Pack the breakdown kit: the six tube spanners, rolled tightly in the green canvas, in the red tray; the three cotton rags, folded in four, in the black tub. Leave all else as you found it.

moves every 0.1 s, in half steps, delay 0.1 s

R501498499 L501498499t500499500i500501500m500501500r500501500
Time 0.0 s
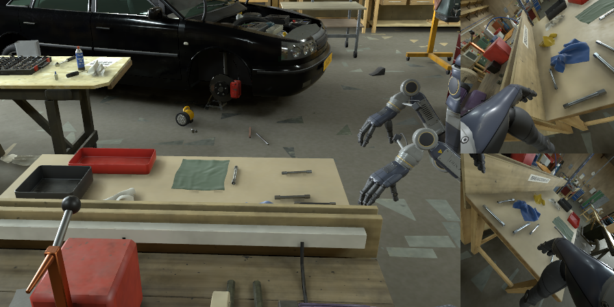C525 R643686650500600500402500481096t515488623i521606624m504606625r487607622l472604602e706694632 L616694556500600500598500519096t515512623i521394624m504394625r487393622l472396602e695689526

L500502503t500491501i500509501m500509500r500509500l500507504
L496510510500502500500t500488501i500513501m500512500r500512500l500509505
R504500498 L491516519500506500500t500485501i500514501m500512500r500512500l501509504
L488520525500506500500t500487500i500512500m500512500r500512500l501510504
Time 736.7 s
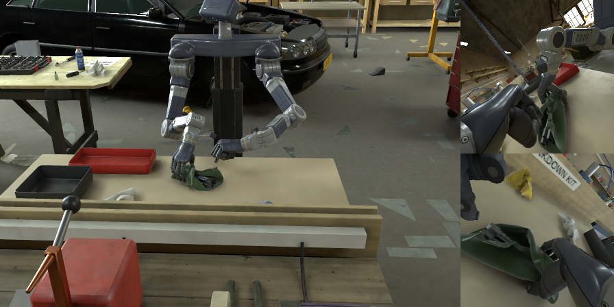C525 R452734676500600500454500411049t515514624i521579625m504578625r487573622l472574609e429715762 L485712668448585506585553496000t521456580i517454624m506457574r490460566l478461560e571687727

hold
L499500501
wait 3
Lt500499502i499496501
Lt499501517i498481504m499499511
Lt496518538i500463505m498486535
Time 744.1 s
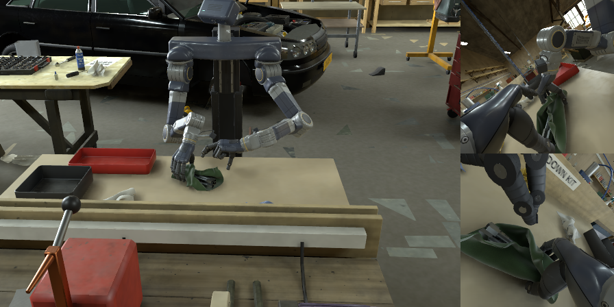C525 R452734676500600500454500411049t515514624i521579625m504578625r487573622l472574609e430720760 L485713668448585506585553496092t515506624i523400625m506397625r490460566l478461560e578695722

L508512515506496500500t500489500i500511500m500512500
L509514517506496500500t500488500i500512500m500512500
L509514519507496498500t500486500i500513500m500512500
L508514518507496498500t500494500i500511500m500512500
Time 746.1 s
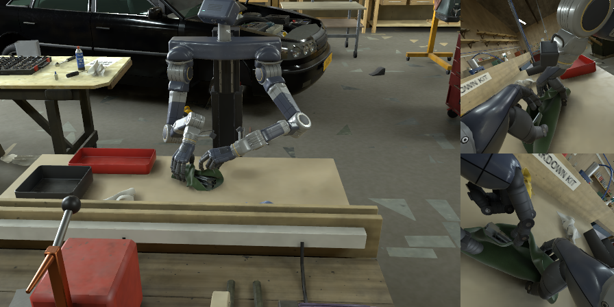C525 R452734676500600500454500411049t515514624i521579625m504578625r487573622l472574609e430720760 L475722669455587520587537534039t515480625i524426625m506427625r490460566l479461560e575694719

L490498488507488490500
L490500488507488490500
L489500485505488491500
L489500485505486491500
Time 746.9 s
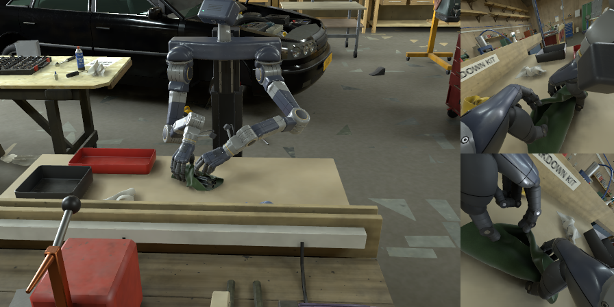C525 R452734676500600500454500411049t515514624i521579625m504578625r487573622l472574609e430720760 L471722662464591522583520553039t515480625i524426625m506427625r490460566l479461560e572685711

L496500496503494497500
hold
hold
L501498501
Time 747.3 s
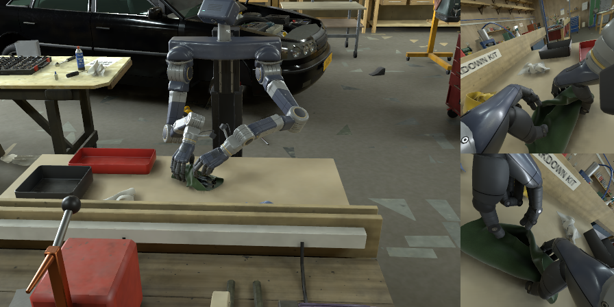C525 R452734676500600500454500411049t515514624i521579625m504578625r487573622l472574609e430720760 L470722660465591522581517556039t515480625i524426625m506427625r490460566l479461560e571684710

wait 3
L497498500499498499500t500508500i500492500m500491500
L493500499498496496500t500517500i500484500m500483500
L493498499t500522500i500479500m500478500
L494498497500498497500i500485500
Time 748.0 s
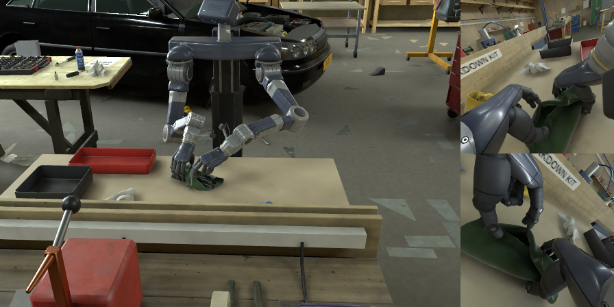C525 R452734676500600500454500411049t515514624i521579625m504578625r487573622l472574609e430720760 L469723660467592521581516557062t515492625i524414625m506414625r490460566l479461560e570683709

L494498497500496497500
L494498497
L496498499501498499500
L496498499500498497500
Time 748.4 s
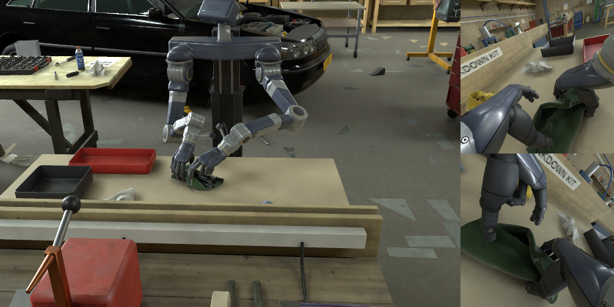C525 R452734676500600500454500411049t515514624i521579625m504578625r487573622l472574609e430720760 L468722659467592521580515559086t515504625i524403625m506403625r490460566l479461560e569682708

L496498499500498497500
L494498497500496497500
L496500496
L496500499500498497500
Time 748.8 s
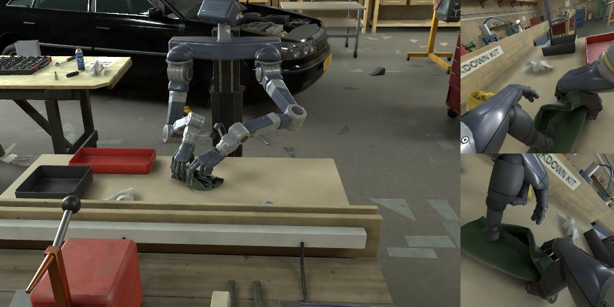C525 R452734676500600500454500411049t515514624i521579625m504578625r487573622l472574609e430720760 L467722658469593520579513560086t515504625i524403625m506403625r490460566l479461560e568680707

L496498499500498497500
L496498499500498497500
L496498496501498499500
L496500496501498496500
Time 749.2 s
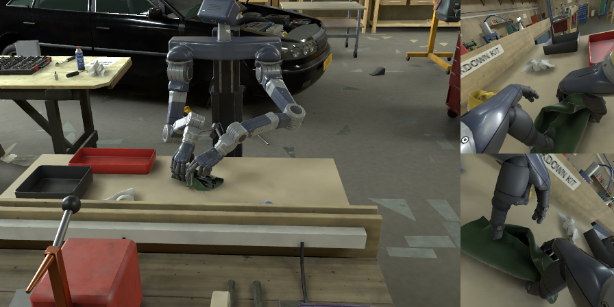C525 R452734676500600500454500411049t515514624i521579625m504578625r487573622l472574609e430720760 L466722657471593520578511562086t515504625i524403625m506403625r490460566l479461560e566679706

L497502497504496490500
L497506500505496483500
L497506500506498481500
L497506500508498480500
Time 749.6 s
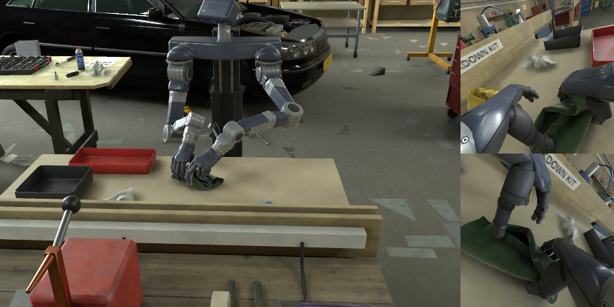C525 R452734676500600500454500411049t515514624i521579625m504578625r487573622l472574609e430720760 L466724656479595523577502564086t515504625i524403625m506403625r490460566l479461560e562675703

L499508501508498480500
L497508500508498480500
L497506500508498480500
L499506501508500480500e460472487
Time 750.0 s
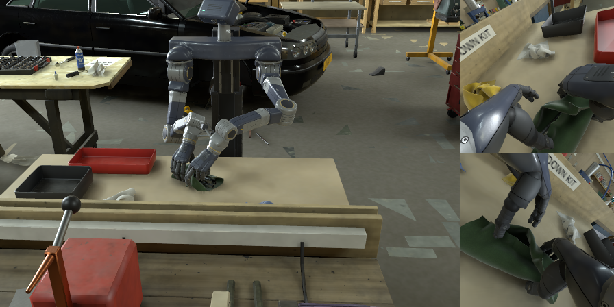C525 R452734676500600500454500411049t515514624i521579625m504578625r487573622l472574609e430720760 L466726656493596529575486564086t515504625i524403625m506403625r490460566l479461560e554670700

L499506501504500481500
L499506501502502483500
L499504504502502483500
L499504504501502484500
